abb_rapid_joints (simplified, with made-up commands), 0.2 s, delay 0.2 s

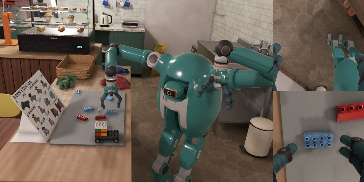R joints 41 94 -42 130 88 -77 86, 315 -347 68, 0 2 -100, 81 -59 -1, 76, tips 0 -47 145, 12 46 147, -12 46 146. L joints 105 101 -58 124 -54 107 -36, 286 320 340, 0 0 -100, 0 -100 0, 126, tips 0 75 145, 12 -74 147, -12 -74 147. Torso joints 481. Base. Camera 1292 769 807, -68 -62 -39, -69 72 5
T_ROB_R: MoveAbsJ [41.2,94.1,-41.7,130.4,87.8,-77.1,85.7], v10, fine, tool0;
T_ROB_R: g_MoveTo 75.9;
T_ROB_R: Set_thumb [0.0,-47.3,145.4];
T_ROB_R: Set_index [11.5,45.7,146.7];
T_ROB_R: Set_middle [-11.5,45.8,146.5];
T_ROB_L: MoveAbsJ [104.5,101.4,-58.1,123.7,-54.2,107.0,-36.3], v10, fine, tool0;
T_ROB_L: g_MoveTo 126.1;
T_ROB_L: Set_thumb [0.0,75.1,145.4];
T_ROB_L: Set_index [11.5,-74.0,146.6];
T_ROB_L: Set_middle [-11.5,-74.0,146.6];
Set_torso [480.5];
Set_base [0.0,0.0,0.0];

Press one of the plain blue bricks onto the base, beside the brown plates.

T_ROB_R: MoveAbsJ [38.5,91.0,-44.0,129.1,82.6,-75.0,86.3], v80, fine, tool0;
T_ROB_R: g_MoveTo 76.5;
T_ROB_R: Set_thumb [0.0,-47.5,145.1];
T_ROB_R: Set_index [11.5,46.4,146.5];
T_ROB_R: Set_middle [-11.5,46.1,146.2];
Set_base [0.2,0.0,0.0];
